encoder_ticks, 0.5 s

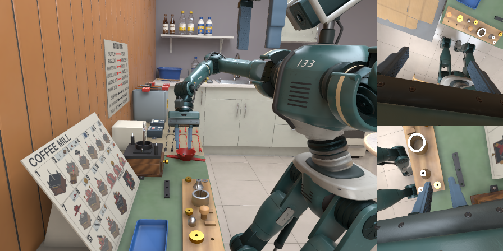R joints 102 59 -118 118 -77 48 -33, 404 -161 913, 6 46 -89, 99 -13 0, 31. L joints 145 53 -104 101 -51 113 -128, 350 261 1248, 0 0 -100, 0 -100 0, 110. Torso joints 388. Base. Camera 533 688 1224, -16 -95 -26, -99 16 3
3212,2724,708,3391,1170,2589,1671,31,3697,2649,866,3192,1466,3337,590,110,388,0,0,2048

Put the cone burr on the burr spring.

3105,2609,649,3409,1013,2473,1741,31,3696,2650,865,3195,1466,3336,591,110,389,0,0,2048
